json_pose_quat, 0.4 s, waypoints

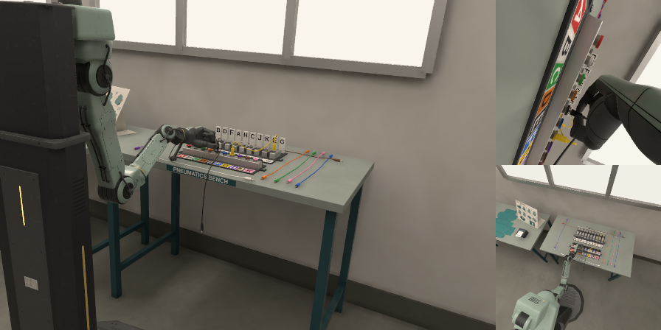R 705 -155 931, 36 -90 -24, 93 36 6, 1, tips 21 41 129, 24 68 132, 8 54 76, -13 51 68. Base. Camera -867 -838 1400, 90 31 -31, 35 -94 7
{"arm": {"position": [0.705, -0.155, 0.931], "rotation": [0.522, 0.458, 0.639, -0.330], "gripper": 0.001, "thumb": [0.021, 0.041, 0.129], "index": [0.024, 0.068, 0.132], "middle": [0.008, 0.054, 0.076], "ring": [-0.013, 0.051, 0.068]}, "base": [0.000, 0.000, 0.000]}

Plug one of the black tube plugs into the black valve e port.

{"arm": {"gripper": 0.009, "thumb": [0.022, 0.036, 0.129], "index": [0.023, 0.075, 0.131], "middle": [0.008, 0.052, 0.086], "ring": [-0.013, 0.048, 0.076]}}
